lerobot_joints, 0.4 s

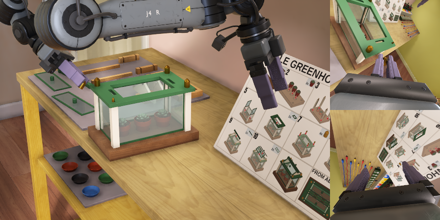R joints -13 20 -15 113 22 -81 34, 405 -304 261, 32 -22 -92, 56 83 0, 94. L joints -29 39 -82 96 45 11 -142, 21 51 183, 60 -60 -52, -40 -79 46, 14. Torso joints 726. Base. Camera -17 -1251 688, 18 89 -42, 98 -20 0
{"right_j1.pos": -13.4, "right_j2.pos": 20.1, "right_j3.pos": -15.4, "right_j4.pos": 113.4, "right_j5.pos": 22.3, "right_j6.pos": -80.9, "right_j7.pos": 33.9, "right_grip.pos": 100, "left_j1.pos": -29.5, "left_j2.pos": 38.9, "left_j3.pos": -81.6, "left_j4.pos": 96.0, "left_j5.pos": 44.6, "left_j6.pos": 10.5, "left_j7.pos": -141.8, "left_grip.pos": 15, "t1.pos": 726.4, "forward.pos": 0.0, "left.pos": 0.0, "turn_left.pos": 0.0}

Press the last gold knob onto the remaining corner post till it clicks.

{"right_j1.pos": -13.4, "right_j2.pos": 20.1, "right_j3.pos": -15.4, "right_j4.pos": 113.4, "right_j5.pos": 22.2, "right_j6.pos": -80.9, "right_j7.pos": 33.9, "right_grip.pos": 100, "left_j1.pos": -27.3, "left_j2.pos": 24.8, "left_j3.pos": -82.4, "left_j4.pos": 82.8, "left_j5.pos": 55.6, "left_j6.pos": 24.4, "left_j7.pos": -159.7, "left_grip.pos": 0, "t1.pos": 726.5, "forward.pos": 0.0, "left.pos": 0.0, "turn_left.pos": 0.0}
